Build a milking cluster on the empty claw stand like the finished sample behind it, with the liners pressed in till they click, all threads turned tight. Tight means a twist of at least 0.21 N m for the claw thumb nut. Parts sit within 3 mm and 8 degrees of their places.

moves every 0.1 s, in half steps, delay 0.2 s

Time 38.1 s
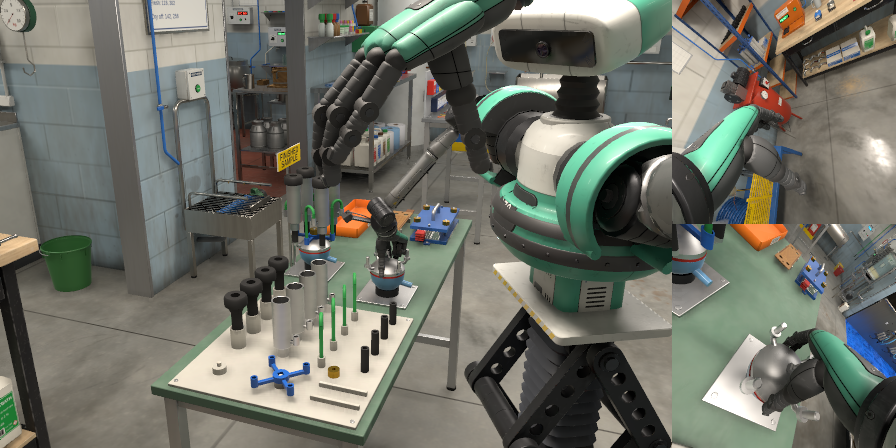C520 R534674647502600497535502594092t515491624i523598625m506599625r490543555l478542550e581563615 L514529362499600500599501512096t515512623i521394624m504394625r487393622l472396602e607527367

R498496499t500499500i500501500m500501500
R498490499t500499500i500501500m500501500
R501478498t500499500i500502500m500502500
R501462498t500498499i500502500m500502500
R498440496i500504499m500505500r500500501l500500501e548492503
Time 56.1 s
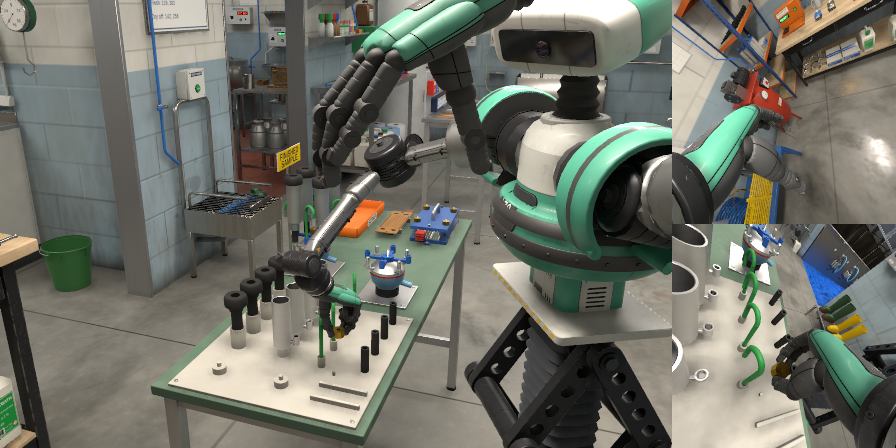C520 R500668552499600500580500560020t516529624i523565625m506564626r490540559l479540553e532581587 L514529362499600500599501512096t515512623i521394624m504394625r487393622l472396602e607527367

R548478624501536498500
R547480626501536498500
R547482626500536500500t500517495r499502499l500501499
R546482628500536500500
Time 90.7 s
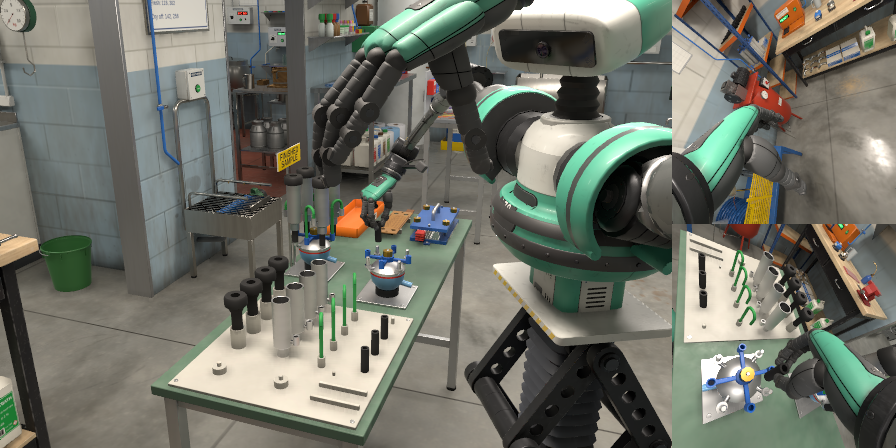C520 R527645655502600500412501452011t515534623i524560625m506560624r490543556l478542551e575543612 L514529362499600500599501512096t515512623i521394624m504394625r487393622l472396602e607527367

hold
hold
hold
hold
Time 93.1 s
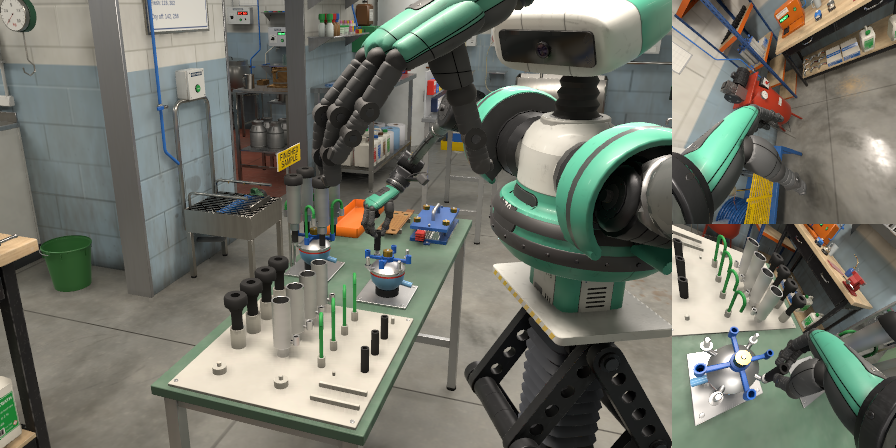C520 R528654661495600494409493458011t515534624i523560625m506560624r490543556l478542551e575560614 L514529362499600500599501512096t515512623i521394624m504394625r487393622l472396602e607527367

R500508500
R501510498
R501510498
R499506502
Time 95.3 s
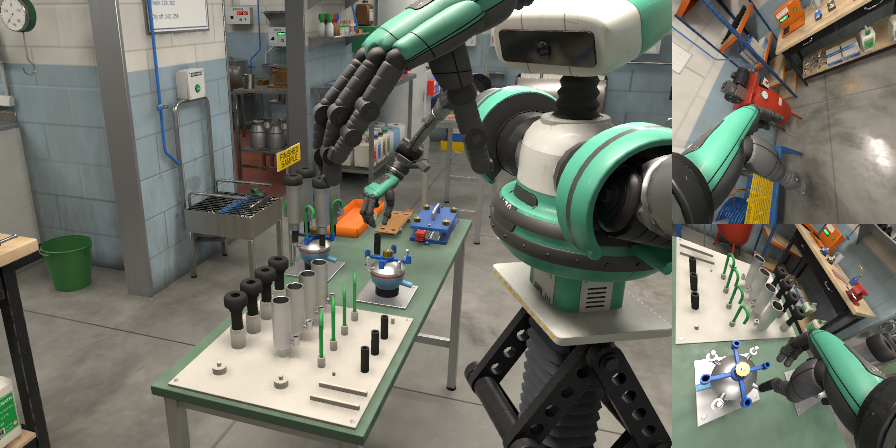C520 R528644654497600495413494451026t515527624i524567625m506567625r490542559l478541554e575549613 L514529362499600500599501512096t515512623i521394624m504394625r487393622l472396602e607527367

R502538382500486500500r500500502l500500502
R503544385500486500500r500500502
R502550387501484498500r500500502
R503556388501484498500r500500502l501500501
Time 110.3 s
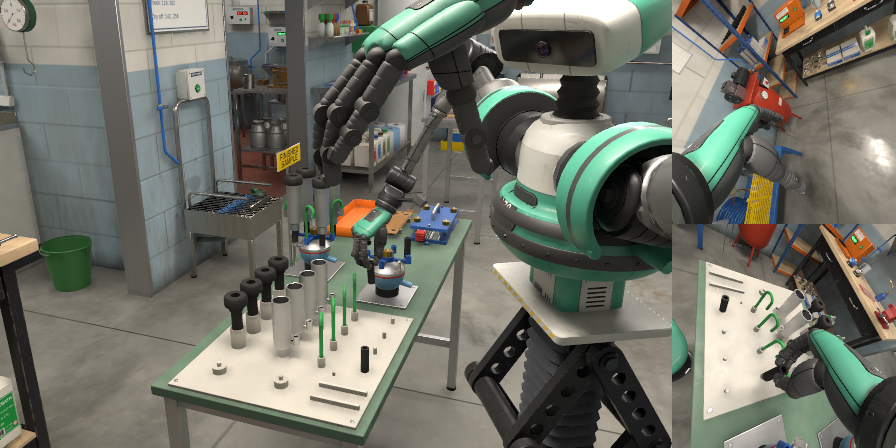C520 R520652607501600501415501447011t515534624i524559625m506561625r490541557l478542551e578532609 L514529362499600500599501512096t515512623i521394624m504394625r487393622l472396602e607527367

R499484612501514498500
R498486592501514498500
R500492559503510499500
hold
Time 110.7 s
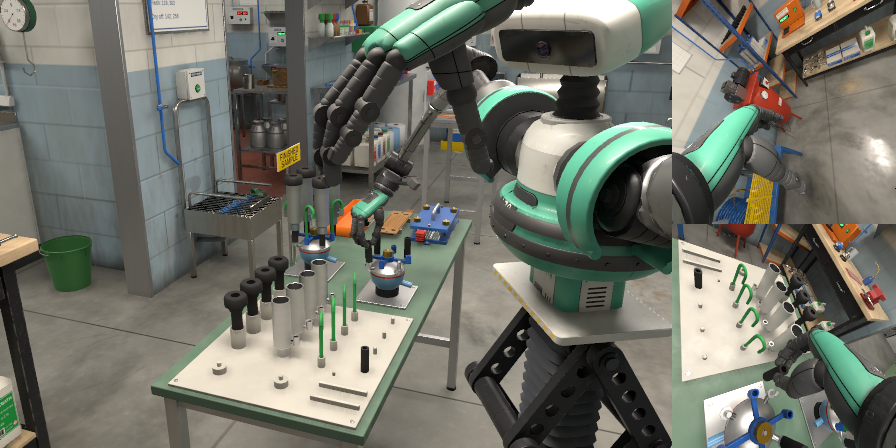C520 R520648632501600500411501454010t516535623i524559625m506561625r490543556l478542551e576535610 L514529362499600500599501512096t515512623i521394624m504394625r487393622l472396602e607527367

hold
hold
hold
R500502500499500502500
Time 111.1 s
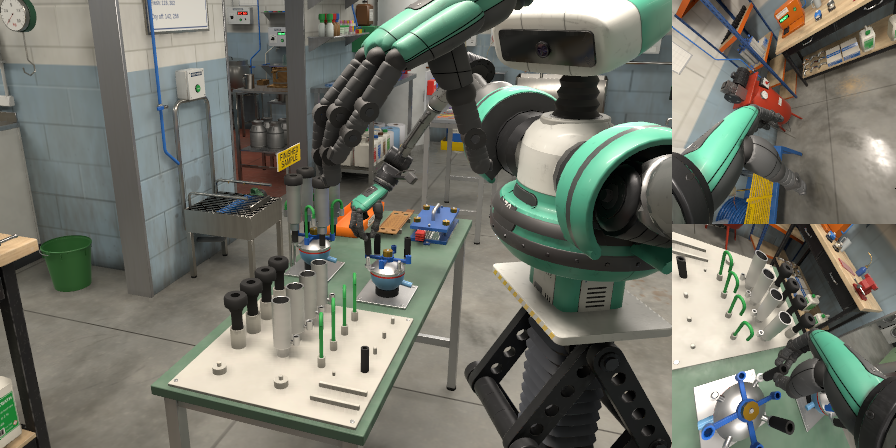C520 R520647640502600501409502458010t516535624i524559625m506561625r490543556l478542551e575537611 L514529362499600500599501512096t515512623i521394624m504394625r487393622l472396602e607527367

R500504500498500503500
R502504501498500506500
R502504501498500506500
R503504499498500506500
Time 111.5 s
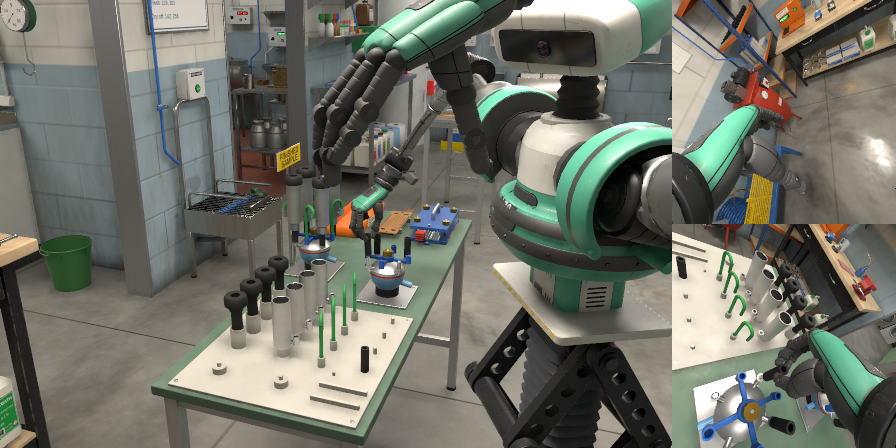C520 R520648640501600500409501458010t516535624i524559625m506561625r490543556l478542551e575538611 L514529362499600500599501512096t515512623i521394624m504394625r487393622l472396602e607527367

R501506498498500506500
R500506500
R502508501499500502500
R500510500
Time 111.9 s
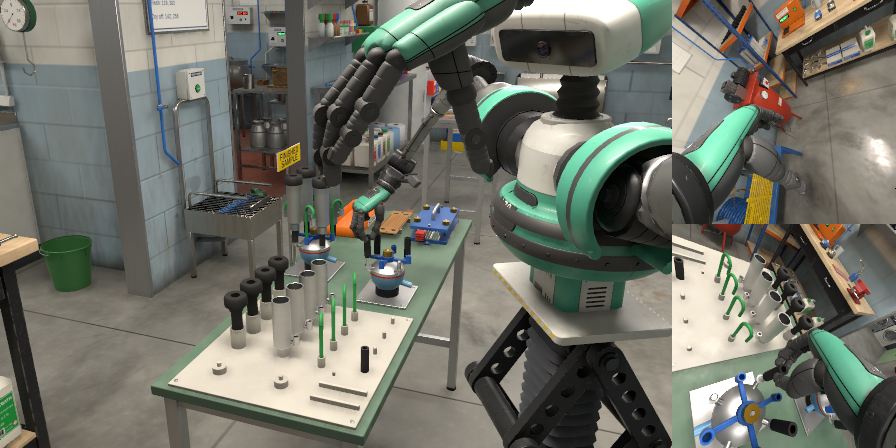C520 R520649640496600499409496458010t516535624i524559625m506561625r490543556l478542551e577539612 L514529362499600500599501512096t515512623i521394624m504394625r487393622l472396602e607527367

R500510500
R502510501
R502510501
R502510501
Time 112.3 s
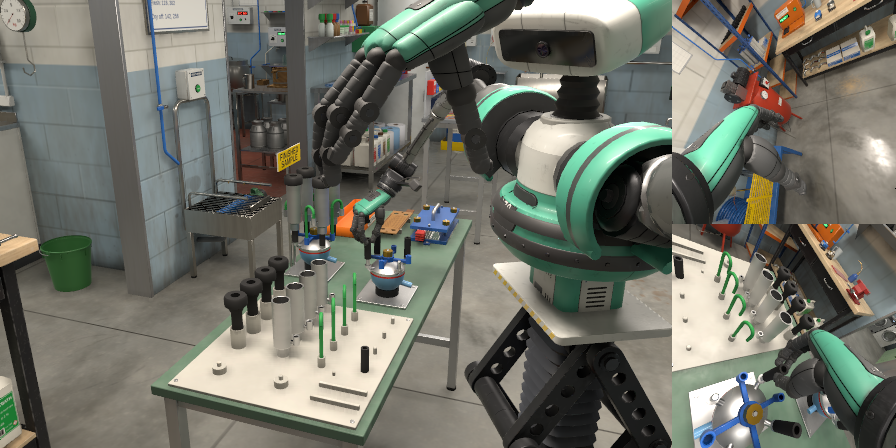C520 R520651640495600499409495458010t516535624i524559625m506561625r490543556l478542551e577541612 L514529362499600500599501512096t515512623i521394624m504394625r487393622l472396602e607527367

R500510500
R501510498
R500508500
R500508500
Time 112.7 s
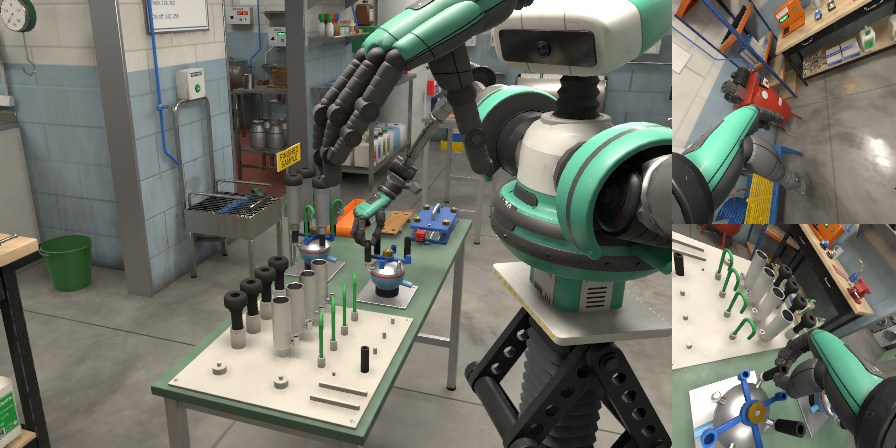C520 R520653640495600499409495458010t516535624i524559625m506561625r490543556l478542551e576543613 L514529362499600500599501512096t515512623i521394624m504394625r487393622l472396602e607527367

R500510500
R500510500
R500510500
R500508500
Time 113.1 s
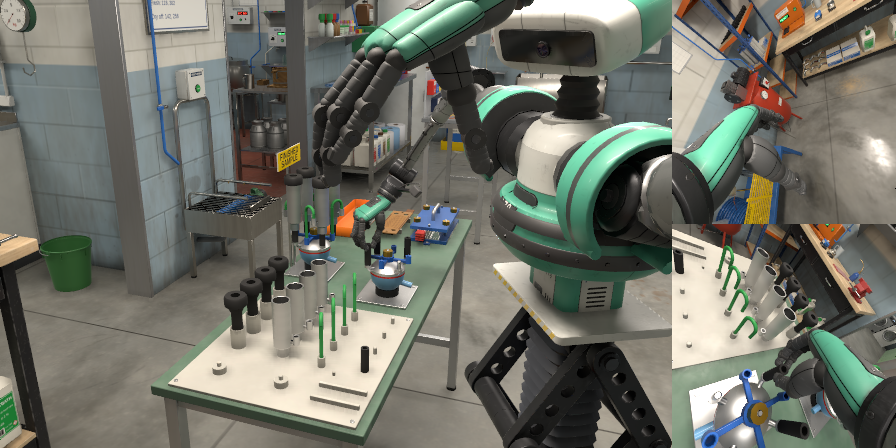C520 R520655640495600499409495458010t516535624i524559625m506561625r490543556l478542551e576545613 L514529362499600500599501512096t515512623i521394624m504394625r487393622l472396602e607527367

R500498500
hold
hold
hold
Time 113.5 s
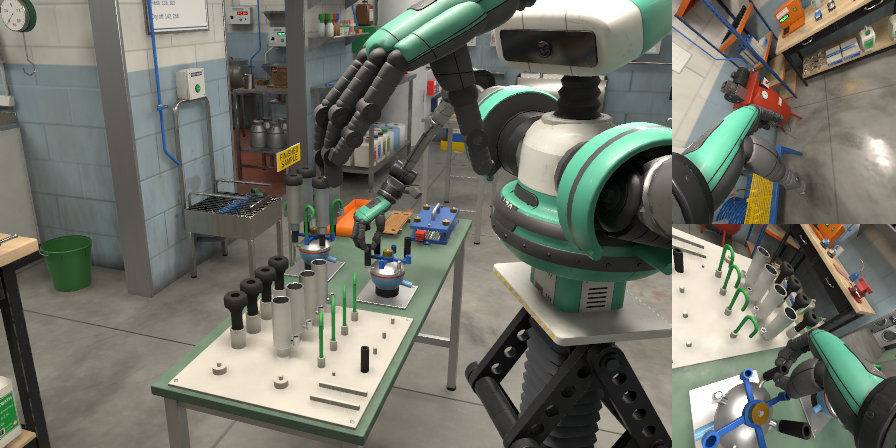C520 R520655640495600499409495458010t516535624i524559625m506561625r490543556l478542551e576545613 L514529362499600500599501512096t515512623i521394624m504394625r487393622l472396602e607527367

hold
hold
Rt500507498i499497499m500495498
R499498502t501500500i500499500m500499500
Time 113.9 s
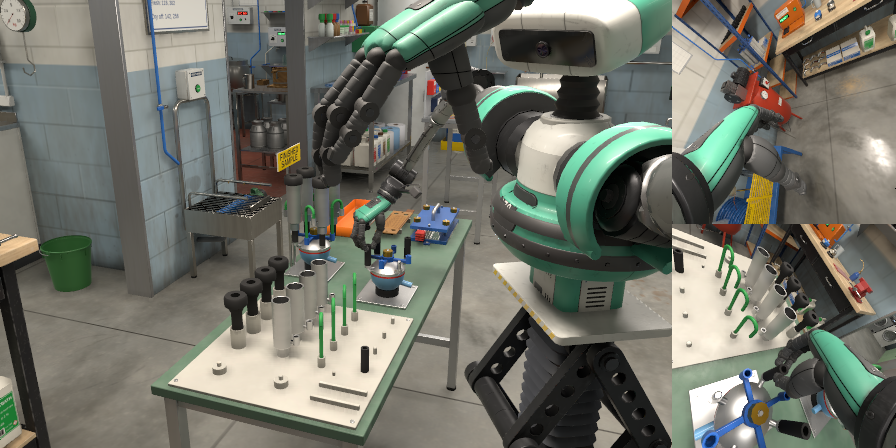C520 R520655640495600499409495458010t516535624i524559625m506561625r490543556l478542551e576545613 L514529362499600500599501512096t515512623i521394624m504394625r487393622l472396602e607527367

R500496500t500499500i500501500m500501500
R500492500t500499500i500502500m500502500
R500480500t500499500i500503500m500502500
R500464500t500498500i500503500m500503500
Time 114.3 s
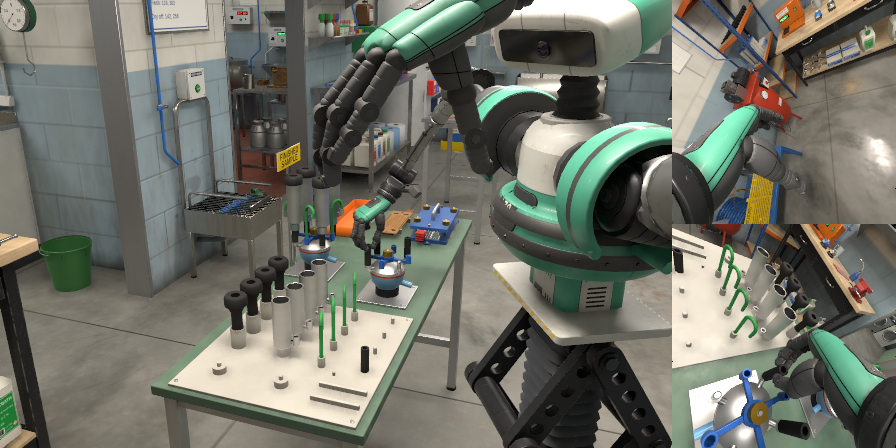C520 R520655640495600499409495458013t516533624i524559625m506562625r490543556l478542551e576545613 L514529362499600500599501512096t515512623i521394624m504394625r487393622l472396602e607527367

R500440496500498500500t499494500i500506500m500505500r500499502l500499503
R498424484500496500500r500498506
R495430452499492497500t499496500i500504500r500499505l501498506
R494452413499488497500
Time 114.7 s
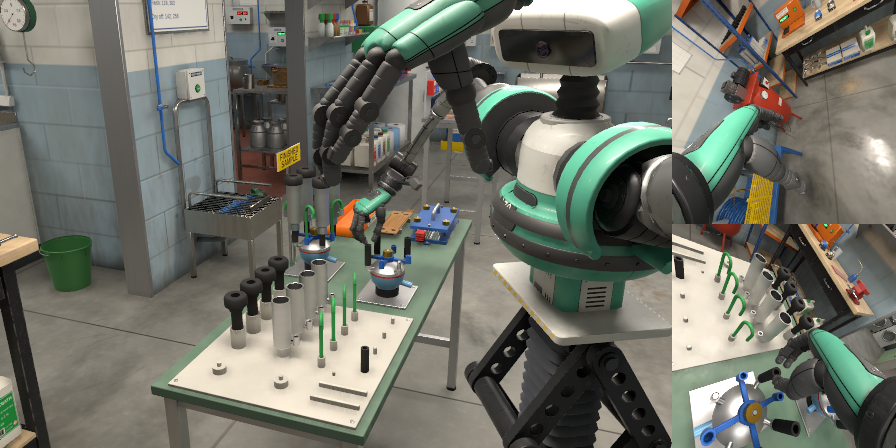C520 R520648640495600499410495458020t516530624i524564625m506566625r490542557l478541552e577539612 L514529362499600500599501512096t515512623i521394624m504394625r487393622l472396602e607527367

R495488387499488497500t500499500r500500502l500500503
R493518379499490497500r500500502l500500502
R494536377499492497500r500500502
R493542379501492498500r500500502
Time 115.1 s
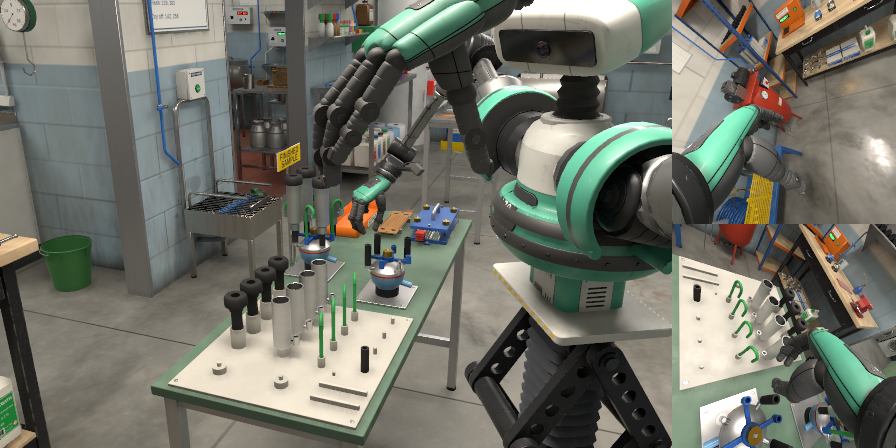C520 R519638624497600499413497451027t515526624i524568625m506568625r490541562l479540557e579526606 L514529362499600500599501512096t515512623i521394624m504394625r487393622l472396602e607527367

R494548380500492500500l500500501
R495550382498492499500r500499501
R495552382498490499500r500499501
R495556382501490498500r500499501
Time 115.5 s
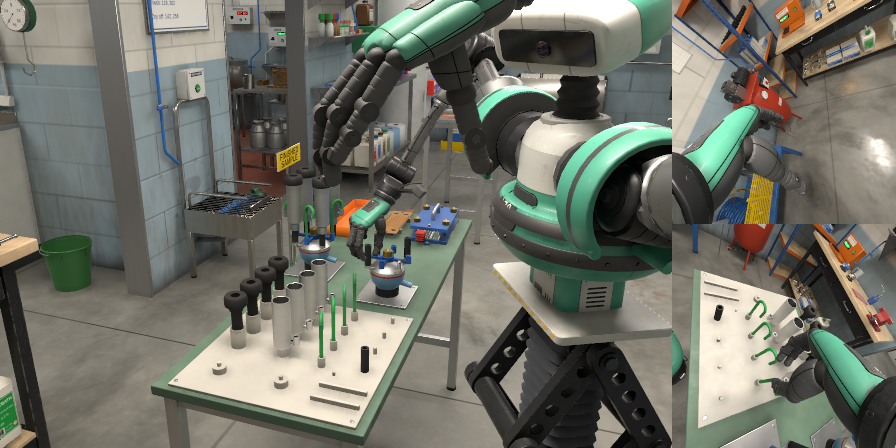C520 R518647599498600500416498446027t515526624i524568625m506568625r490541565l478539559e580528608 L514529362499600500599501512096t515512623i521394624m504394625r487393622l472396602e607527367

R495558382501490498500
R496560385501490498500
R496560388500490500500
R496558392500490500500
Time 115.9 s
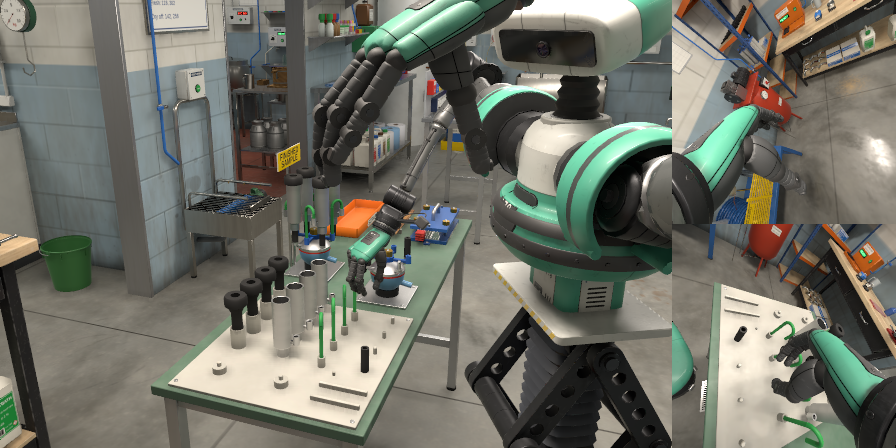C520 R517658574500600500420500441027t515526624i524568625m506568625r490540566l478539559e579542613 L514529362499600500599501512096t515512623i521394624m504394625r487393622l472396602e607527367

R496550407
R498540425
R498522456
hold
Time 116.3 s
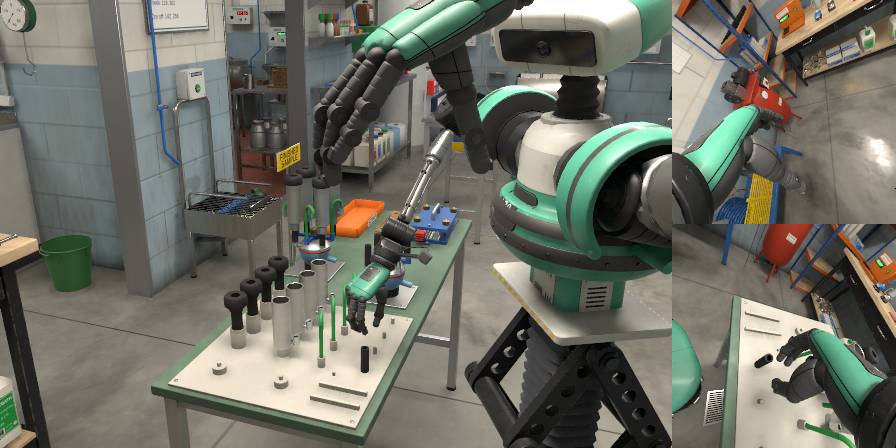C520 R517671552500600500423500436027t515526624i524568625m506568625r490540566l478539559e573563614 L514529362499600500599501512096t515512623i521394624m504394625r487393622l472396602e607527367

hold
hold
hold
R492510502
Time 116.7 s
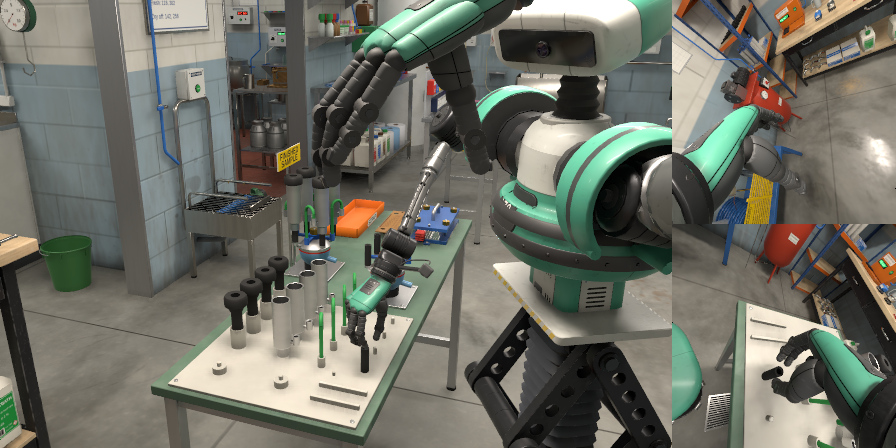C520 R516673546500600500423500436027t515526624i524568625m506568625r490540566l478539559e571569613 L514529362499600500599501512096t515512623i521394624m504394625r487393622l472396602e607527367

R483522501
R486528500
R494528498
R500524500
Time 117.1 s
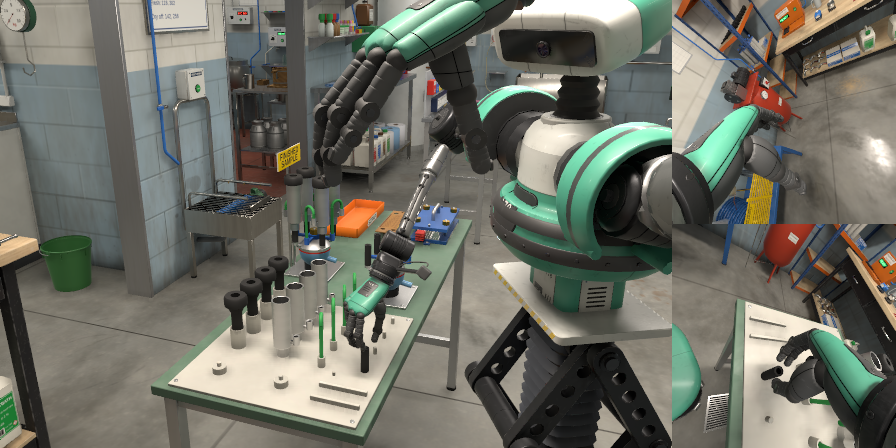C520 R515676546500600500423500436027t515526624i524568625m506568625r490540566l478539559e570571613 L514529362499600500599501512096t515512623i521394624m504394625r487393622l472396602e607527367

R500516500
R500508500
hold
hold
